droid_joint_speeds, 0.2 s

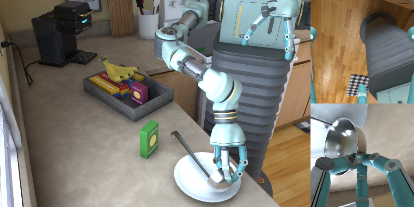R joints 84 12 -94 67 -127 65 170, 695 2 88, 45 25 -86, 48 74 47, 0, tips 0 -10 145, 5 2 145, -5 2 145. L joints 117 22 -80 109 -102 123 -41, 373 54 353, 0 0 -100, 0 -100 0, 142, tips 0 82 147, 71 -41 147, -71 -41 147. Torso joints 456. Camera 1266 -16 669, -79 -27 -54, -33 94 0

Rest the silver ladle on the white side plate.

[-0.02, 0.01, -0.01, 0.04, -0.08, -0.03, 0.09, 0.76, 0.000, 0.000, 0.000, 0.000, 0.000, 0.000, 0.000, 0.000, 0.000, 0.00, 0.00, 0.00, 0.00, 0.00, 0.00, 0.00, 0.00, 0.000, 0.000, 0.000, 0.000, 0.000, 0.000, 0.000, 0.000, 0.000, 0.000]
